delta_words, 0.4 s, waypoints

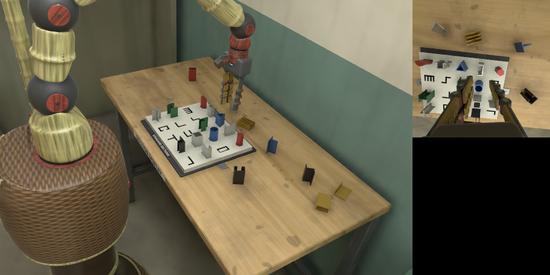R 121 701 1126, -4 100 -2, 62 1 -79, 38. Base. Camera 876, 3 61 79, 100 -4 0

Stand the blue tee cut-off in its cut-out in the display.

R right 133 down 15 near 56 tipaway 1 ccw 14 tipright 2 open 9 B500500500
